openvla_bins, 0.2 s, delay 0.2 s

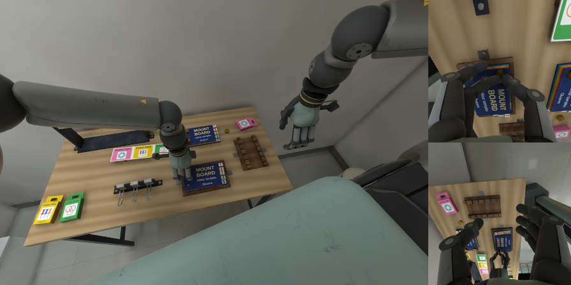R 244 -25 536, 0 57 82, 20 81 -56, 60, tips 0 -39 145, 23 38 146, 0 38 146, -23 38 146. L -117 108 659, 0 57 82, 0 -82 57, 0, tips 0 13 144, 23 -30 147, 0 -5 143, -23 -29 146. Base. Head -22 55. Camera 656, 0 -57 -82

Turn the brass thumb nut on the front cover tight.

128 128 128 128 128 128 122 128 128 128 128 128 128 128 128 128 128 128 128 128 127 128 129 171 191 38 128 129 129 128 128 128 128 128 128 128 128 128 128 128 128 128 128
